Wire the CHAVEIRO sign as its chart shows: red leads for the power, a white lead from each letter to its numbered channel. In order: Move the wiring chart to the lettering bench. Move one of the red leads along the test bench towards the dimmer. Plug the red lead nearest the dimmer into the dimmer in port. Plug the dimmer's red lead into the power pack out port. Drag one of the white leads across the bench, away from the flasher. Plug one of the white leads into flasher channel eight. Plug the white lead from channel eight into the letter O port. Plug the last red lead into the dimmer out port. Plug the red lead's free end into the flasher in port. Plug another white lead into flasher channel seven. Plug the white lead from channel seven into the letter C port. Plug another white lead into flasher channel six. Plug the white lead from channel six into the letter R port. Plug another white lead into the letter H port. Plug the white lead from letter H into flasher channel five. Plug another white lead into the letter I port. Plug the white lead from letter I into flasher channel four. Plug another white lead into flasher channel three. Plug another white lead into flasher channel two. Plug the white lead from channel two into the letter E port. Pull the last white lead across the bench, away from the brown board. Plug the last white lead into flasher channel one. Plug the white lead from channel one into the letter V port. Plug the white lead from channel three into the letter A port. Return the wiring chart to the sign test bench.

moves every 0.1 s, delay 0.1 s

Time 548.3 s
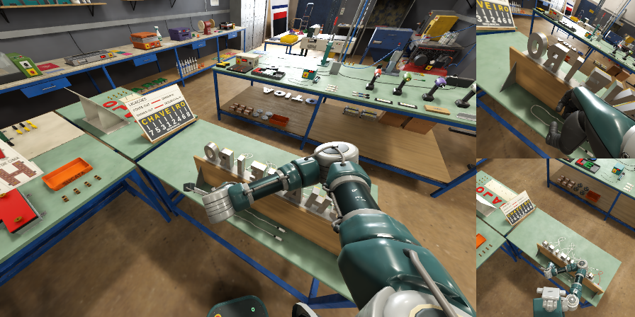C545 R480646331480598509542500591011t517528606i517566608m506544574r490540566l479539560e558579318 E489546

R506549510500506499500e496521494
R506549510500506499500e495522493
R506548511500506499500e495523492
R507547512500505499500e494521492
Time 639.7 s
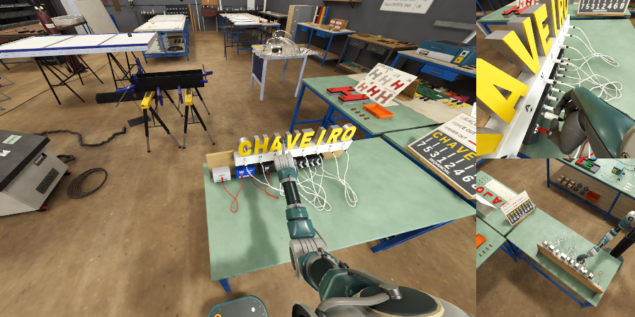C545 R549663391466577553594530516001t518534606i519556608m506545564r490543557l479542552e544633278 E489546

R498501512495501499500
R498500511496501499500
R498499505
hold
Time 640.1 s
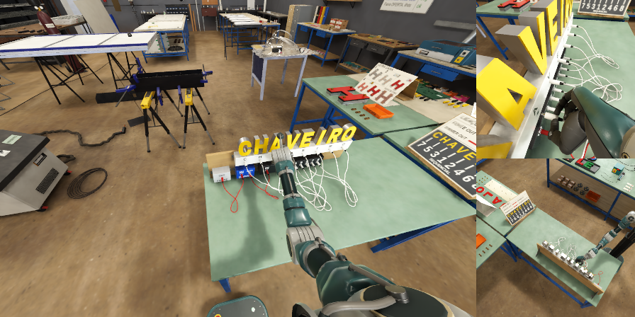C545 R549664396468581548595530514001t517534606i519556608m506545564r490543558l479542552e543629285 E489546

hold
hold
R499499502
R499499504
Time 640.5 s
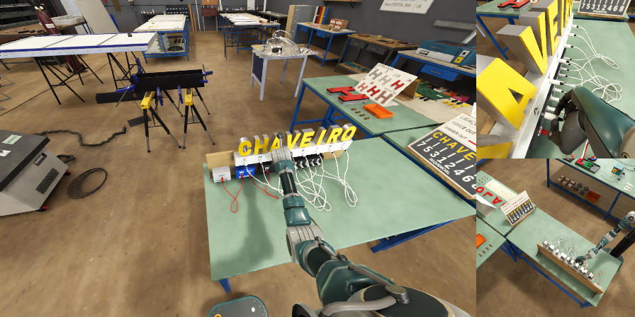C545 R549664396468581548595529514001t517534606i519556608m506545564r490543558l479542552e543629286 E489546

R498498505
R498498504
hold
hold
